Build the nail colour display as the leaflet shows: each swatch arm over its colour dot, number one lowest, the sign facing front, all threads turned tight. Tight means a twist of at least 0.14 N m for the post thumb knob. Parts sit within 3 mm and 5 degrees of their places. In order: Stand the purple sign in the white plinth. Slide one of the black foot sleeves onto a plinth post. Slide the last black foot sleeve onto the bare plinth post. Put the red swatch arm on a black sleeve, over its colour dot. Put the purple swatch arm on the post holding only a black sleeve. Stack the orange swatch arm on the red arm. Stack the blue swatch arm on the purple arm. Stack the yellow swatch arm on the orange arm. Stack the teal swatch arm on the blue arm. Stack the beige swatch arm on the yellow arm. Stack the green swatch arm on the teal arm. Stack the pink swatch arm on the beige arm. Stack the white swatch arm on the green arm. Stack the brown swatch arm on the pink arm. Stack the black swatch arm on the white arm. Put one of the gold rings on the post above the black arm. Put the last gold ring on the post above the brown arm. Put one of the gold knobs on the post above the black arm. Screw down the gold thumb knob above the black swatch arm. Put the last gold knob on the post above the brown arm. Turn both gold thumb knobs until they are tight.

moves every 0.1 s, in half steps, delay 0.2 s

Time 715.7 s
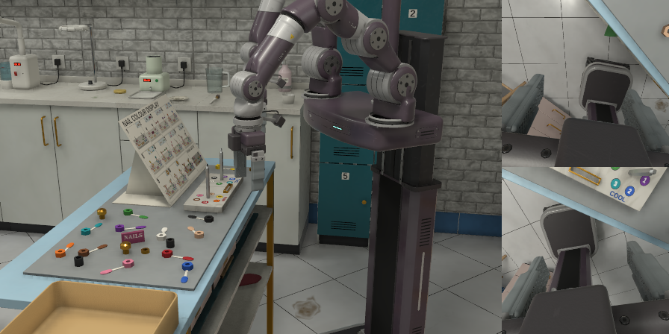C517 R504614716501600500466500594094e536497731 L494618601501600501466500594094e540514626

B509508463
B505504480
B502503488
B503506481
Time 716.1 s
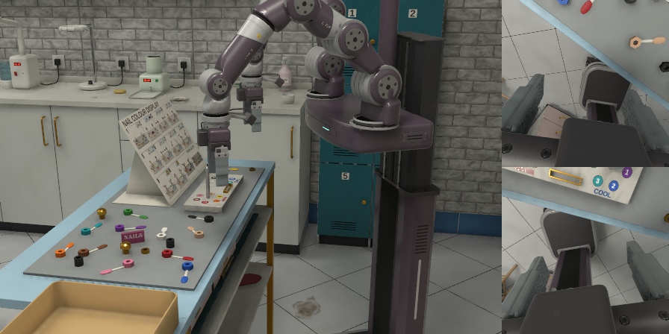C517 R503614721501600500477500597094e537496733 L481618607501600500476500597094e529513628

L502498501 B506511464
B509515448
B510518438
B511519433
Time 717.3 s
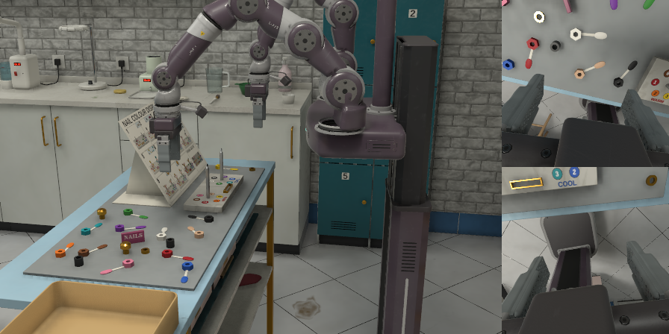C517 R509614733501600500513500599094e545496733 L449618635501600500512500599094e500513637

B503518447
B503521438
B504523433
B504522434
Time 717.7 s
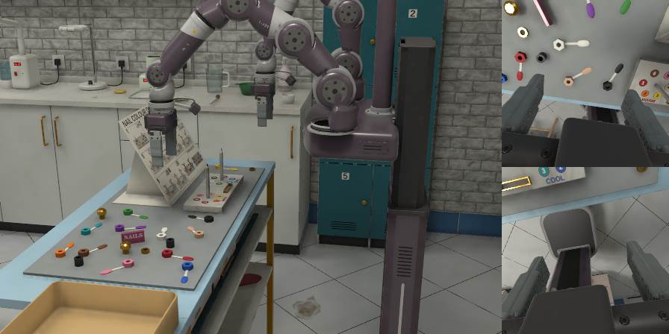C517 R515614737501600500526500596094e550497731 L441618648501600500526500597094e493514642

B504520440
B503516452
B501510469
B500504486
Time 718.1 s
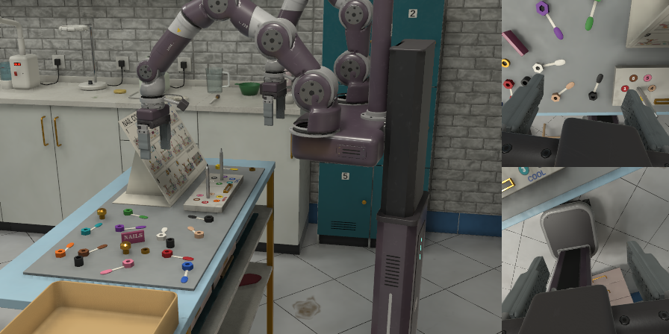C517 R522614739501600500543500590094e556496727 L434618664501600500542500591094e484514650

hold
hold
hold
hold
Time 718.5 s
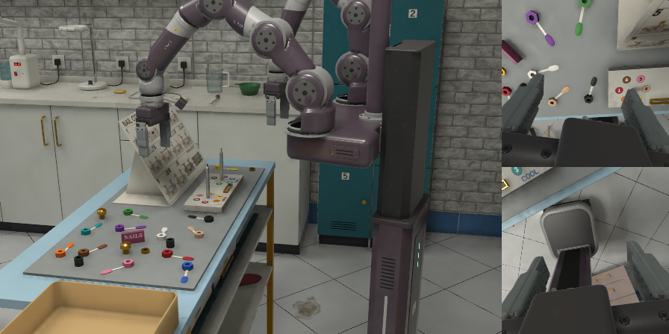C517 R524614739501600500545500589094e557496727 L434618667501600500545500590094e483513651

hold
hold
hold
hold
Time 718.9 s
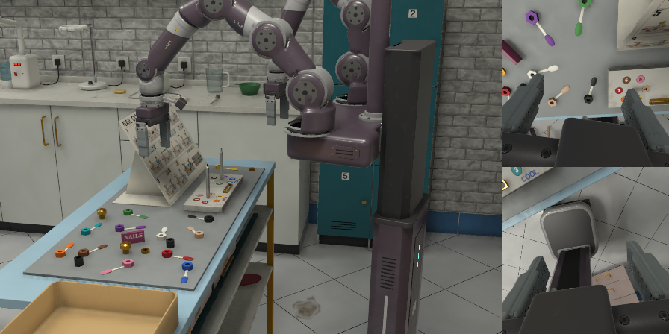C517 R524614739501600500545500589094e557496727 L434618667501600500544500590094e483514651

R505496525500506500484 L494506484499512498494
R508494550500514500460 L484514462497526497483
R509492580500524500500 L474524440495540494500
R512492600502530501494 L467530423493550494487
R511490608502532501500 L460534411492558493500
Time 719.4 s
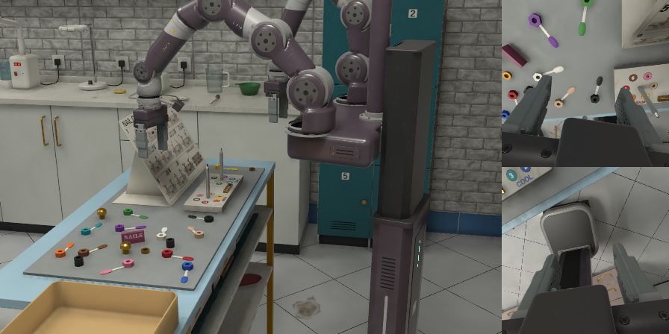C517 R525613746500600499551501586054e557497731 L431620662503600498555500583077e479517648

R512490606502530501500 L456538403491564495490
R512492585502524499500 L455540399489568495500
R509494559504518499500 L456540397489568497494
R507496531 L453538398488568498500
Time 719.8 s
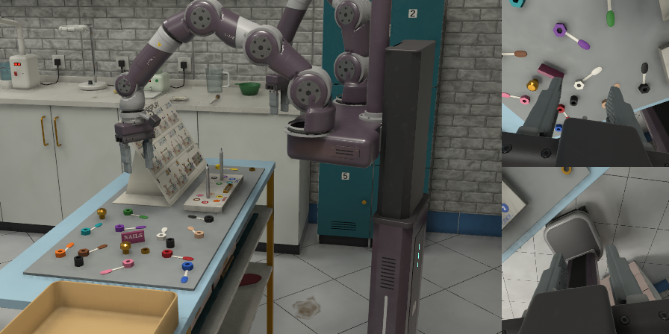C517 R526612767499600498568502573048e557499741 L423628643506599492585499552054e471526641

L451538398485568500500
L451538398485566502500
R502498501 L450540397486568504500
L448538401486568504500
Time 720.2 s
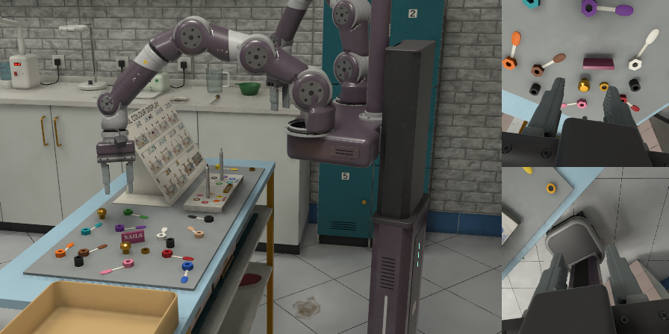C517 R527611773500600500572500569048e558499742 L413637622502598482600499506048e465537632

L450536403486566506497
L453534413489560507497
L460536423491552508500
L472534448492536506500
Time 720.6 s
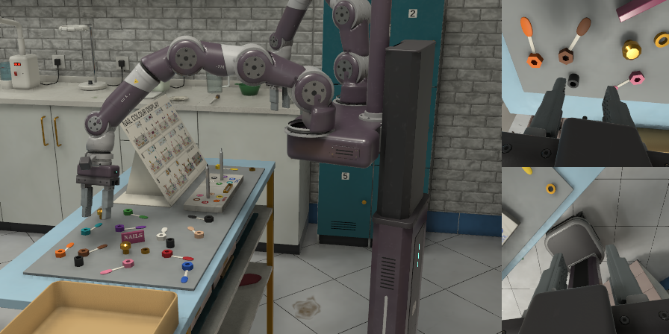C517 R527611773500600500572500569048e558499742 L403645601490597476591499459045e463548622

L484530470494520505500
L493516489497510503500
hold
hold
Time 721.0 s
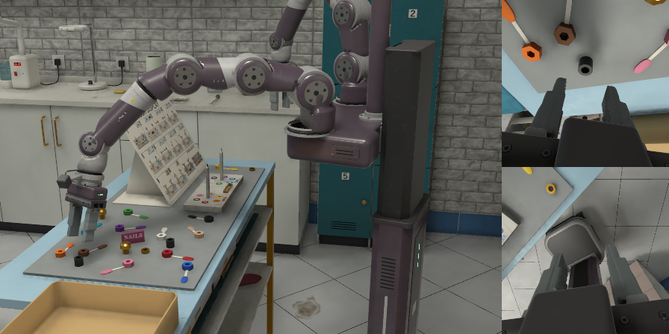C517 R527611773500600500572500569048e558499742 L397653592482595476580499439045e462555617

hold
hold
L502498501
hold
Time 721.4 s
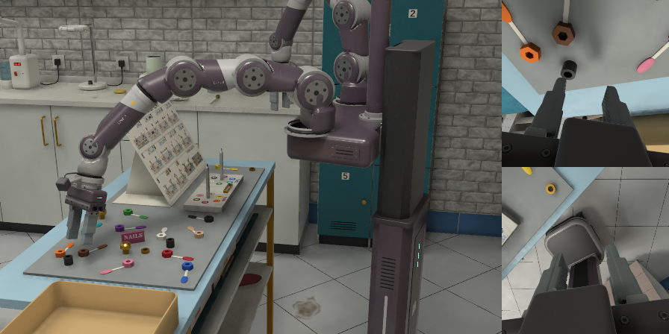C517 R527611773500600500572500569048e558499742 L397653592481595475579500439045e462555617

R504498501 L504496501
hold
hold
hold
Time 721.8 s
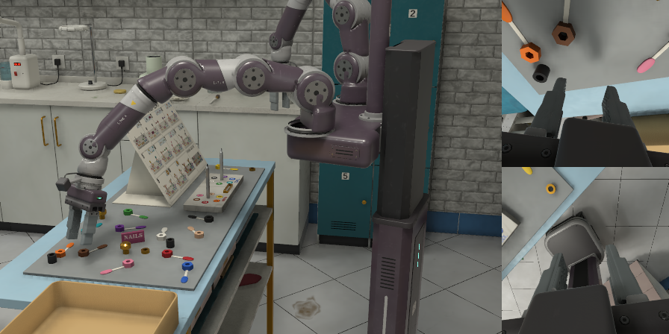C517 R527611773500600500572500569048e558499742 L397653592481595475579500439045e462555618

L517498507502476499500
L531498516507450498500
L543496523509424497500
L552496528511408497497
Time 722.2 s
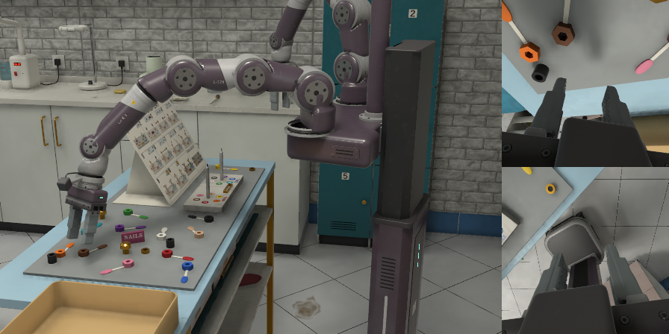C517 R527611773500600500572500569048e558499742 L399653593485596475586500448045e462554619

L557498532513400498500
L559498534515396500500
L556496538514396502500
L551496538513396504500
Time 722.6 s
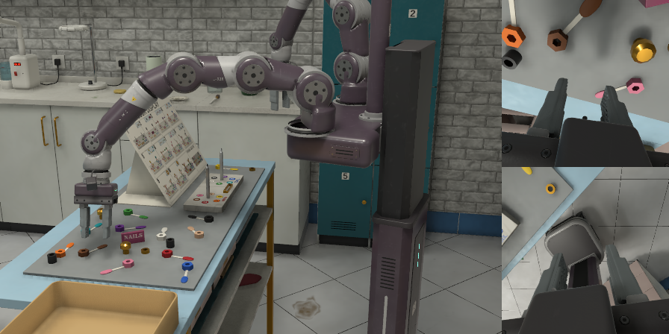C517 R527611773500600500572500569048e558499742 L409653599502598478599501512042e462552621

L546498541513396506500
L541498544512396508500
L533496550509396511500
L524496553507396511500
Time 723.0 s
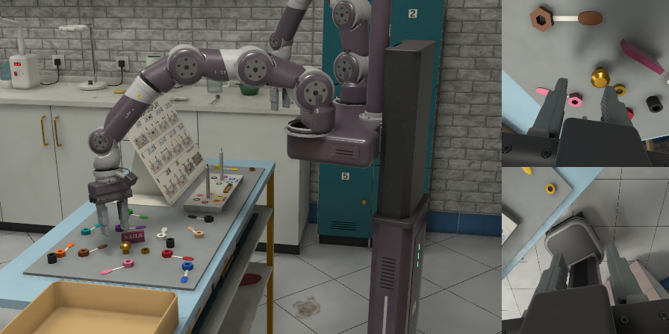C517 R527611773500600500572500569048e558499742 L419652607509599491564501577042e464546621

L517498555505396512500
L511500553503404511500
L509512540502428509500
L507520525501456504500
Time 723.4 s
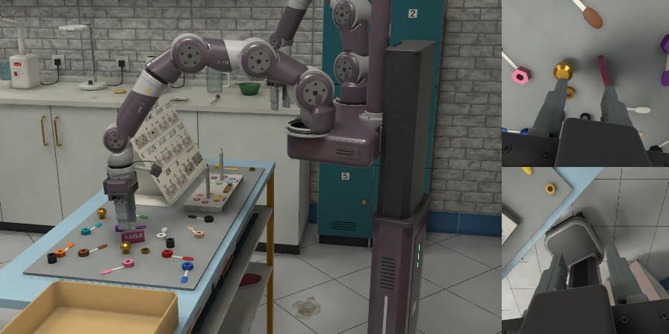C517 R527611773500600500572500569048e558499742 L423652618503600499494501600042e466541625

L505516512501478502500
hold
hold
hold
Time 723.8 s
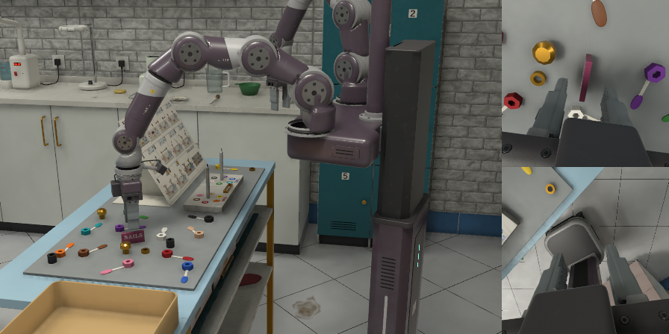C517 R527611773500600500572500569048e558499742 L424656622500600500465500594042e466542627

L501516498500500500480
L501532498500500500478
L501538498
L500530500
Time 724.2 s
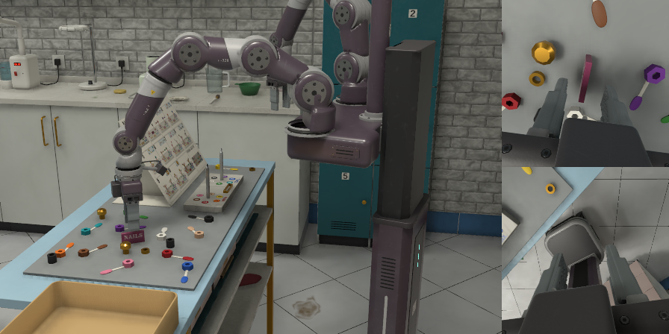C517 R527611773500600500572500569048e558499742 L424658622500600500465500594022e465545626

L502520501
L504508501
L502502499
hold
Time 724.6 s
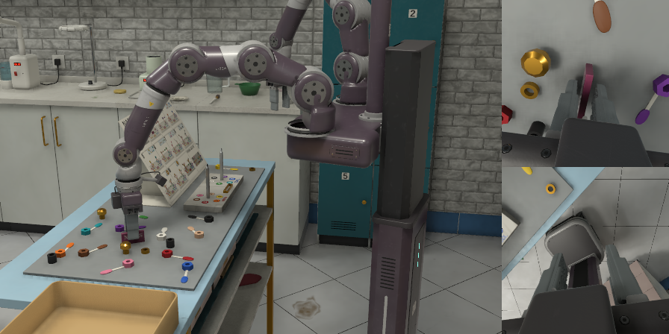C517 R527611773500600500572500569048e558499742 L424664622500600500465500594020e464549626

L502498501
L502496501500500500486
hold
L502498501
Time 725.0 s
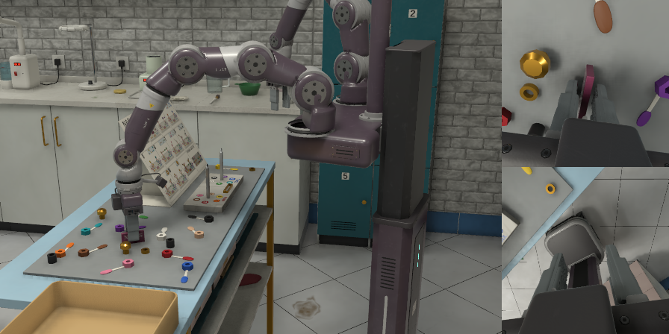C517 R527611773500600500572500569048e558499742 L424664622500600500465500594020e464549626

hold
hold
L502498501500500500497
hold
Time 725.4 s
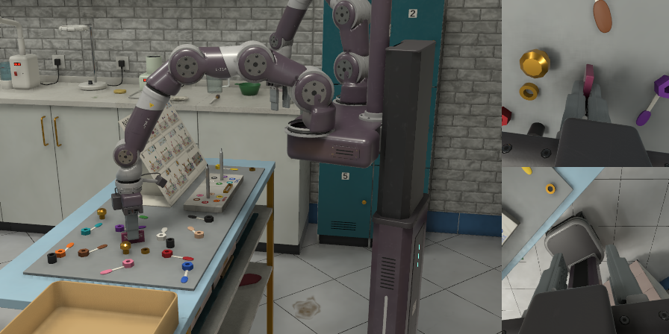C517 R527611773500600500572500569048e558499742 L424664622500600500465500594007e464549626

hold
L509478505499498502500
L519458512499494502500
L547458533500486500500
L574470554501478498500
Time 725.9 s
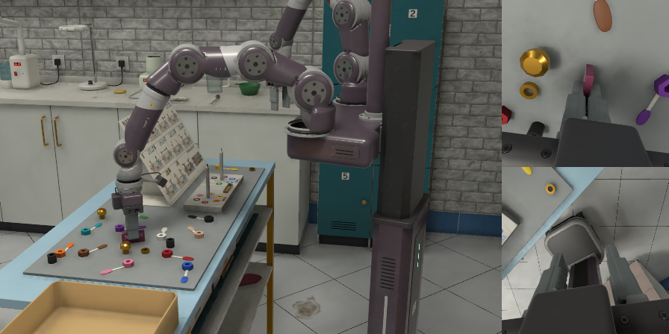C517 R527611773500600500572500569048e558499742 L425662623499600500464500593007e465545627

Re499502502 L591478565500472500500e518444543
L596482569500470500500
L598486571502470499500
L600488572502468499500
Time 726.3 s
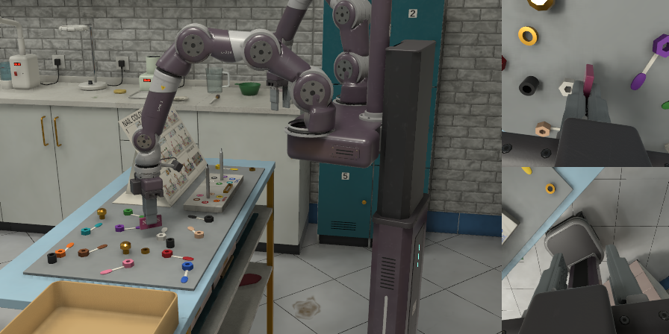C517 R527611773500600500572500569048e558499742 L440656634499600499449500586007e469533636

L598486571502468499500
L595486574502470499500
L588486581501470498500
L580486589501468498500e545484580
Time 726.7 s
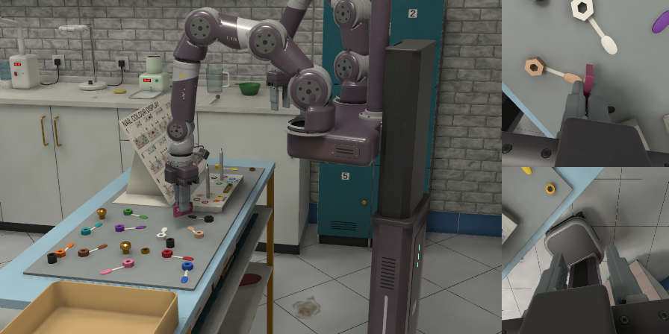C517 R527611773500600500572500569048e558499742 L459653649499600500431499573007e476526648

Re503502497 L567486597501468498500e559488581
L554484606501468498500e562490579
L539480612500468500500e559492576
L532482616500468500500e553496572
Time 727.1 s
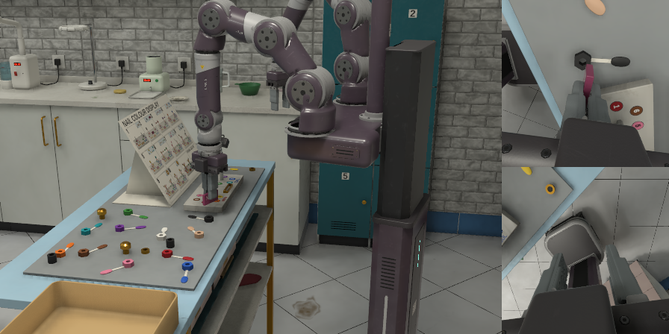C517 R527611773500600500572500569048e558499742 L475650668500600500417500555007e487523665

L525486618502470499500e547502564
L523488618502470499500e541508558
L520498606502472499500
L517510591502476499500
